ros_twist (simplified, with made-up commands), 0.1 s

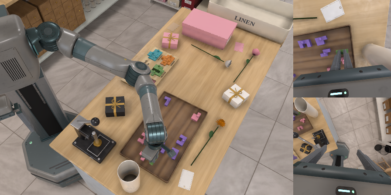R 521 2 401, 0 0 -100, 0 -100 0, 128. L 687 460 57, 0 0 -100, 49 -87 0, 12. Base. Camera 1048 244 1142, -51 25 -82, 45 89 0

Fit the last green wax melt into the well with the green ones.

right_twist: {linear: {x: 0.000, y: 0.000, z: 0.000}, angular: {x: 0.00, y: 0.00, z: 0.00}}
right_gripper: {position: 0.128}
left_twist: {linear: {x: -0.093, y: 0.056, z: 0.183}, angular: {x: 0.00, y: 0.00, z: -0.57}}
left_gripper: {position: 0.007}
cmd_vel: {linear: {x: 0.000, y: 0.000}, angular: {z: 0.00}}
